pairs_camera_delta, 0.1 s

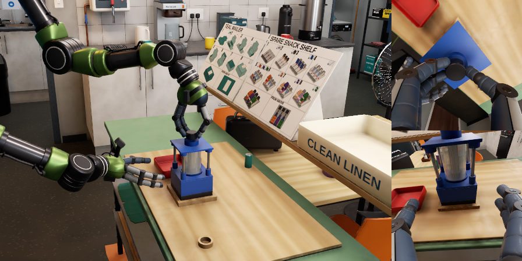R -127 115 1189, 90 15 41, 35 34 -87, 123, tips 0 -71 146, 12 69 147, -12 69 147. L -10 5 1194, -1 94 35, 89 17 -42, 23, tips 0 21 145, 12 -18 146, -12 -21 146. Base. Camera 644, 1 -94 -35

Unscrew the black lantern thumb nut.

R: position x=+17 y=+10 z=+11 rotation rx=-0.1 ry=+0.0 rz=+0.0 grip=-5 thumb thumb_x=+0 thumb_y=+4 thumb_z=+1 index index_x=+0 index_y=-2 index_z=+1 middle middle_x=+0 middle_y=-2 middle_z=+1 | L: position x=-1 y=+0 z=-1 rotation rx=+0.0 ry=+5.1 rz=+2.0 grip=+4 thumb thumb_x=+0 thumb_y=+2 thumb_z=+0 index index_x=+0 index_y=-3 index_z=+0 middle middle_x=+0 middle_y=-3 middle_z=+0 | base forward=+0 left=+0 turn_left=+0.0
